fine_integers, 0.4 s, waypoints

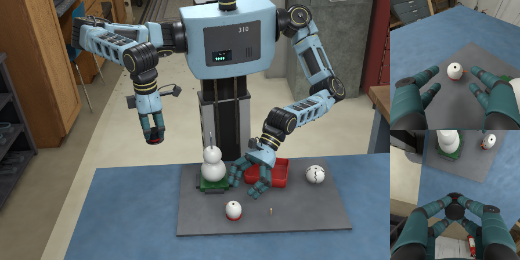R 471 -309 257, 0 0 -100, 99 13 0, 9, tips 19 -13 130, 19 12 129, -19 7 129, -19 -7 129. L 559 -80 87, 46 -64 -61, -81 -58 0, 55, tips 19 36 131, 19 -36 131, -19 -36 131, -19 36 131. Camera 1404 -281 863, -83 8 -55, 15 99 -8
47095,-30905,25748,20643,23630,9,902,1856,-1282,12958,1857,1240,12950,-1857,683,12934,-1857,-680,12934,55929,-8045,8695,22322,-11508,10928,5537,1874,3554,13088,1857,-3603,13084,-1857,-3573,13120,-1857,3591,13131

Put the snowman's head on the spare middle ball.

47109,-30888,25751,20643,23632,7,0,1740,264,12255,2357,-1258,11547,-1257,-749,12147,-1257,717,12234,58558,-11774,3904,22321,-11510,10930,5087,1874,3385,13140,1857,-3410,13087,-1857,-3405,13123,-1857,3280,13132
